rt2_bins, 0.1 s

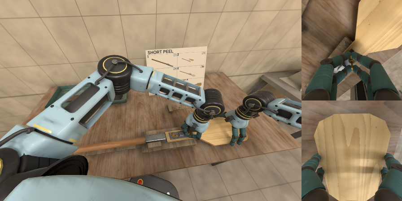R 470 -279 861, 0 0 -100, -91 -42 0, 112, tips 19 -74 125, 19 77 124, -19 78 123, -19 -75 125. L 381 -98 891, 0 0 -100, -40 -92 0, 0, tips 19 5 130, 19 -8 131, -19 -5 130, -19 8 130. Base. Head 17 49. Camera 128 22 1358, 63 20 -75, 30 -96 0

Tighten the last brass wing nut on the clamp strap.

0 128 128 128 128 128 128 0 128 128 128 128 128 128 128 128 128 128 128 128 128 128 128 128 127 82 255 128 128 128 128 128 128 128 128 128 128 128 128 128 128 128 128 128
